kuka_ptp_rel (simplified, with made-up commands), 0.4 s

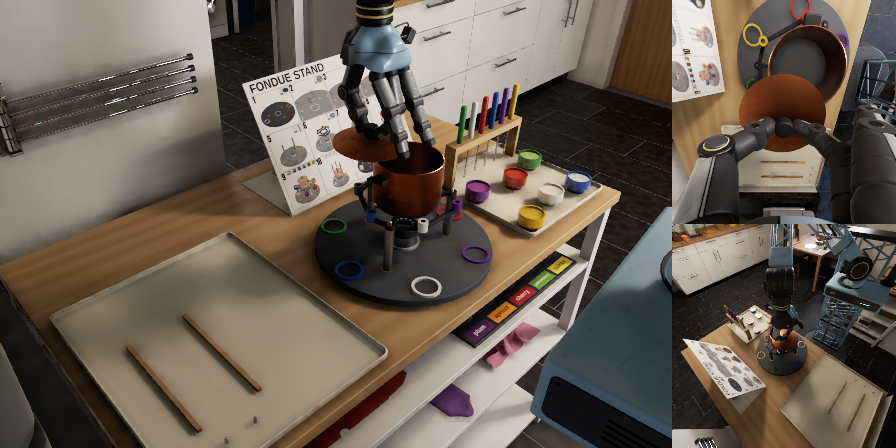R joints 61 49 73 110 -52 65 -142, 649 -103 285, -3 1 -100, -100 9 3, 19, tips 0 -22 175, 30 103 173, 0 20 177, -30 99 175. Torso joints 644. Camera 71 637 727, 55 -61 -57, -74 -67 0

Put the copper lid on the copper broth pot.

PTP_REL {A1 7.92, A2 -0.67, A3 1.04, A4 3.59, A5 -0.70, A6 -1.24, A7 -4.37}
GRIP(4.3)
SET_torso({t1 1.2})
